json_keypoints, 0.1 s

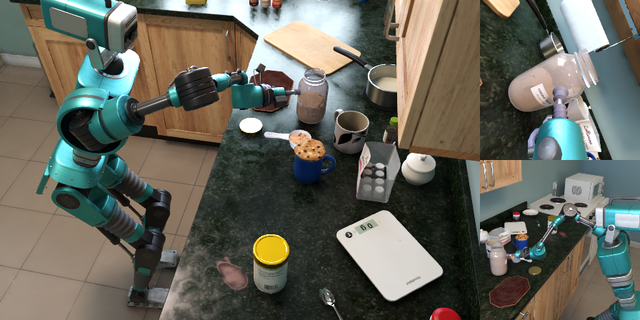R 611 79 112, 94 32 -12, 20 -22 95, 0. Camera 493 -1089 1012, -4 70 -72, 100 3 -3
{"arm": {"points": [498.6, 40.5, 126.7, 609.3, 81.2, 102.4, 613.3, 76.8, 121.5]}}

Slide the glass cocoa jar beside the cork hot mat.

{"arm": {"points": [470.5, 31.5, 127.6, 581.1, 72.0, 102.9, 585.2, 67.6, 122.0]}}
